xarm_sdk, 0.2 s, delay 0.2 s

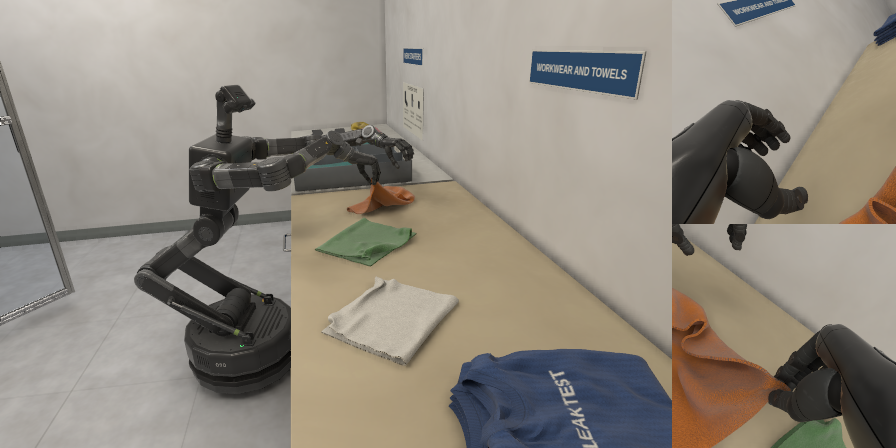R 668 -47 953, 26 4 -96, 95 17 26, 0, tips 15 36 125, 20 52 126, 4 50 127, -13 47 122, -28 49 110. L 778 149 973, 45 -42 -79, -58 54 -61, 52, tips 15 -13 125, 21 -81 126, 4 -80 125, -13 -81 122, -28 -83 109. Base. Camera 802 -1726 1458, -16 91 -37, 99 15 -6
right.set_servo_cartesian([667.9, -46.8, 952.6, 164.8, 0.1, 100.1])
right.set_gripper_position(0)
right.move_thumb(14.7, 36.4, 125.5)
right.move_index(19.9, 51.7, 125.9)
right.move_middle(4.2, 50.5, 127.4)
right.move_ring(-12.8, 46.7, 121.8)
right.move_little(-27.8, 48.7, 109.6)
left.set_servo_cartesian([778.3, 149.4, 973.1, -142.1, 0.2, -132.7])
left.set_gripper_position(463)
left.move_thumb(15.1, -13.2, 124.6)
left.move_index(21.3, -80.7, 125.6)
left.move_middle(4.0, -80.3, 125.3)
left.move_ring(-12.5, -80.5, 121.8)
left.move_little(-27.6, -83.0, 109.1)
base.move(0.0, 0.0, 0.0)

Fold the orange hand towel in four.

right.set_servo_cartesian([685.0, -54.6, 943.0, 164.7, -0.2, 107.5])
right.move_thumb(16.7, 59.6, 116.7)
right.move_index(19.6, 39.6, 121.0)
right.move_middle(4.7, 41.9, 123.1)
right.move_ring(-12.7, 47.3, 121.5)
left.set_servo_cartesian([747.1, 140.0, 988.0, -153.2, 0.0, -129.8])
left.set_gripper_position(461)
left.move_thumb(15.2, -13.3, 124.7)
left.move_index(21.4, -80.8, 125.5)
left.move_middle(4.0, -81.1, 125.1)
left.move_ring(-12.5, -80.7, 121.8)
left.move_little(-27.4, -82.6, 108.8)
base.move(0.1, -0.1, 0.0)
